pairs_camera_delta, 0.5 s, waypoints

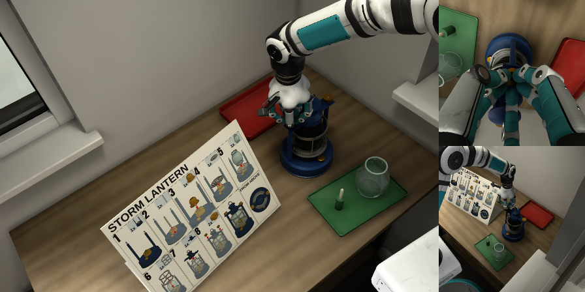R 185 -74 1088, 17 57 80, 12 -82 56, 14, tips 0 -15 146, 15 -5 146, 8 12 147, -9 12 147, -14 -5 146. Base. Camera 1065, -12 -61 -78

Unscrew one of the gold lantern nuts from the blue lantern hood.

position x=+0 y=+0 z=+0 rotation rx=+10.1 ry=+33.9 rz=+47.5 grip=+1 thumb thumb_x=+0 thumb_y=+1 thumb_z=+0 index index_x=+0 index_y=+0 index_z=+0 middle middle_x=+0 middle_y=+0 middle_z=+0 ring ring_x=+0 ring_y=+0 ring_z=-1 little little_x=+0 little_y=+0 little_z=+1
